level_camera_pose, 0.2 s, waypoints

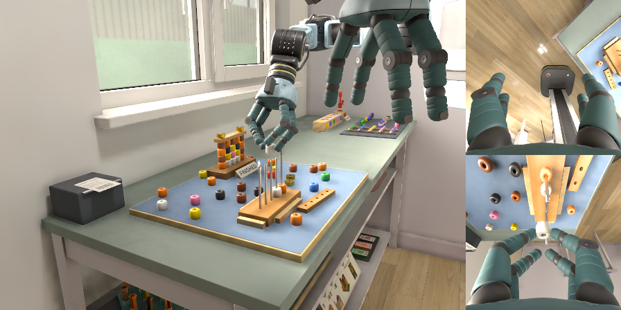R 66 169 728, -26 88 -39, 84 0 -54, 17, tips 19 -16 130, 19 17 131, -19 11 129, -19 -11 129. L 153 49 387, 0 100 0, -23 0 97, 112, tips 19 66 131, 19 -66 131, -19 -66 131, -19 66 131. Base. Camera 337, -1 26 97, 100 4 0
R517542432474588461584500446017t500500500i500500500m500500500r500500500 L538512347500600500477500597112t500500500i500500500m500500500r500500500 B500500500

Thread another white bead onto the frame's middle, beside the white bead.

R517542429475588460585500447003t500505499i500491497
